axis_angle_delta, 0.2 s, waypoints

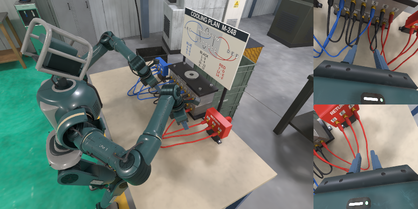R 474 -344 210, 36 -13 -92, -34 -94 0, 28. L 474 -55 223, 51 2 -86, 1 -100 -2, 51. Base. Camera 118 -764 808, 33 67 -67, 90 -44 1

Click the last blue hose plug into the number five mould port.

done
